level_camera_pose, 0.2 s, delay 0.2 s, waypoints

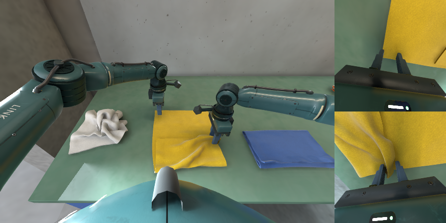R 193 462 307, 1 99 -11, 1 11 99, 29. L -37 450 463, 0 100 0, 0 0 -100, 35. Base. Head 0 45. Camera 1285, 0 71 71, 100 0 0
R548616327501599489501511599029 L491613366500600500500500400035 B500500500 E500500

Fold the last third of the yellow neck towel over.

R548616325501600494501506600045
